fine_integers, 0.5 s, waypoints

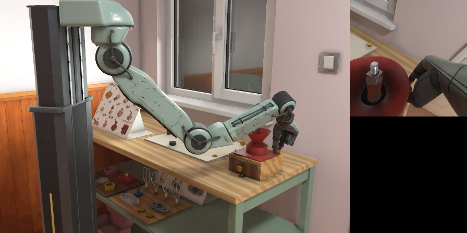R 660 319 103, -21 12 -97, 55 83 -1, 7, tips 16 38 148, 21 75 149, 8 53 76, -13 51 68. Base. Camera 514 -1148 573, -19 95 -23, 98 19 0
66034,31877,10299,-8386,-27802,-833,740,1633,3765,14788,2088,7501,14929,837,5329,7646,-1336,5086,6757,0,0,0

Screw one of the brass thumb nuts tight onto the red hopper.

66084,31967,10298,-8785,-27702,-933,0,1738,4195,14692,2139,7144,14830,837,5429,7546,-1336,5186,6757,-3,0,0
